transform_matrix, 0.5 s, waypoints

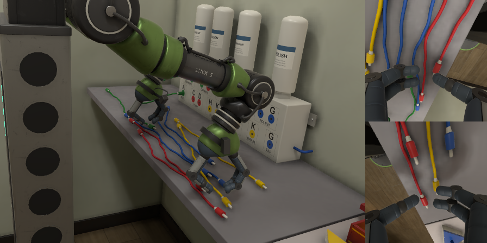R 222 -247 36, 4 -14 -99, 98 -20 7, 25, tips 0 -20 129, 12 25 133, -12 19 130. L 231 189 38, 6 13 -99, -99 -16 -8, 21, tips 0 19 129, 12 -19 131, -12 -19 130. Base. Camera -191 -803 436, 46 82 -34, 89 -46 9
right matrix: 0.204 0.978 0.039 0.222 0.971 -0.197 -0.135 -0.247 -0.125 0.066 -0.990 0.036; gripper: 0.025; thumb: 0.000 -0.020 0.129; index: 0.012 0.025 0.133; middle: -0.012 0.019 0.130
left matrix: 0.163 -0.985 0.056 0.231 -0.980 -0.155 0.127 0.189 -0.117 -0.075 -0.990 0.038; gripper: 0.021; thumb: 0.000 0.019 0.129; index: 0.012 -0.019 0.131; middle: -0.012 -0.019 0.130
base: 0.000 0.000 0.000

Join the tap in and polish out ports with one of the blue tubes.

right matrix: 0.111 0.992 0.064 0.303 0.986 -0.102 -0.129 -0.083 -0.121 0.077 -0.990 0.052; gripper: 0.026; thumb: 0.000 -0.022 0.129; index: 0.012 0.021 0.131; middle: -0.012 0.021 0.130
left matrix: -0.294 -0.952 0.085 0.367 -0.948 0.301 0.102 0.343 -0.123 -0.050 -0.991 0.059; gripper: 0.026; thumb: 0.000 0.022 0.129; index: 0.012 -0.021 0.131; middle: -0.012 -0.021 0.130
